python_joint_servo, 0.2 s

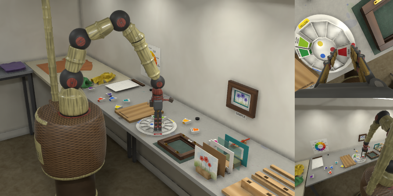R joints 13 16 42 98 0 24 -170, 504 -107 869, 0 0 -100, -39 -92 0, 47. Torso joints 274. Base. Camera -385 -1808 1846, 40 83 -38, 90 -44 0
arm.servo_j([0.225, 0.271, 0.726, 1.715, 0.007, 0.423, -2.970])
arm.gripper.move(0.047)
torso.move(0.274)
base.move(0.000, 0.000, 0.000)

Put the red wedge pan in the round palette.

arm.servo_j([0.226, 0.283, 0.731, 1.708, 0.005, 0.414, -2.970])
arm.gripper.move(0.062)
